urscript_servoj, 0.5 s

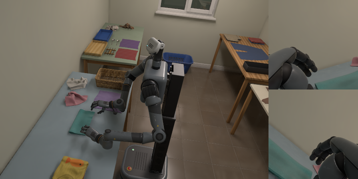R joints 39 25 -92 97 -39 -81 107, 492 68 879, 62 4 -79, 78 8 62, 49, tips 17 14 123, 27 79 125, 6 80 125, -16 80 121. L joints -27 30 12 112 113 -32 -55, 475 317 890, 55 -55 -63, -76 -2 -65, 41, tips 17 -18 124, 26 -76 125, 6 -76 125, -15 -76 121. Torso joints 711. Base. Camera 62 1423 2098, 7 -82 -57, -98 -15 9
servoj([0.6778, 0.4437, -1.6039, 1.6921, -0.6810, -1.4168, 1.8622]) # right
rq_move(124) # right
set_thumb([0.017, 0.014, 0.123]) # right
set_index([0.027, 0.079, 0.125]) # right
set_middle([0.006, 0.080, 0.125]) # right
set_ring([-0.016, 0.080, 0.121]) # right
servoj([-0.4677, 0.5273, 0.2115, 1.9580, 1.9654, -0.5660, -0.9617]) # left
rq_move(146) # left
set_thumb([0.017, -0.018, 0.124]) # left
set_index([0.026, -0.076, 0.125]) # left
set_middle([0.006, -0.076, 0.125]) # left
set_ring([-0.015, -0.076, 0.121]) # left
set_torso([0.711])
set_base([0.000, 0.000, 0.0000])

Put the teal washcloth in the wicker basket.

servoj([0.7701, 0.5707, -1.5479, 1.8583, -0.4346, -1.2041, 1.6903]) # right
rq_move(121) # right
set_thumb([0.017, 0.013, 0.123]) # right
set_index([0.027, 0.080, 0.125]) # right
set_middle([0.006, 0.080, 0.124]) # right
set_ring([-0.016, 0.081, 0.121]) # right
servoj([-0.5329, 0.7742, 0.1039, 2.0973, 1.6999, -0.3041, -0.5751]) # left
rq_move(145) # left
set_index([0.027, -0.076, 0.125]) # left
set_middle([0.006, -0.076, 0.124]) # left
set_ring([-0.016, -0.076, 0.121]) # left
set_base([0.000, 0.000, -0.0001])
